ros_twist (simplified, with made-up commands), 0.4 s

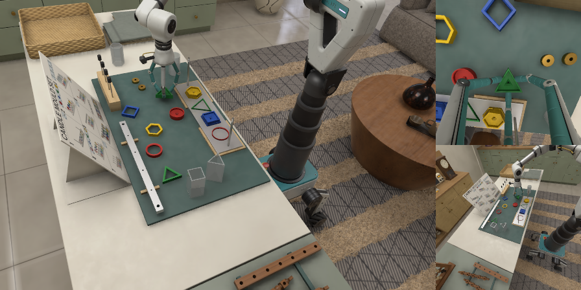R 539 -275 823, 0 1 -100, -38 -92 -1, 34, tips 0 -23 199, 19 11 199, -21 12 199. Base. Camera 893 729 1664, -37 -58 -73, -89 44 10

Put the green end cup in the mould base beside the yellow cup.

twist: {linear: {x: -0.135, y: 0.126, z: 0.070}, angular: {x: 0.00, y: 0.00, z: -0.14}}
gripper: {position: 0.019}
thumb: {thumb_x: 0.000, thumb_y: 0.000, thumb_z: 0.000}
index: {index_x: 0.000, index_y: 0.000, index_z: 0.000}
middle: {middle_x: 0.000, middle_y: 0.000, middle_z: 0.000}
cmd_vel: {linear: {x: 0.000, y: 0.000}, angular: {z: 0.000}}
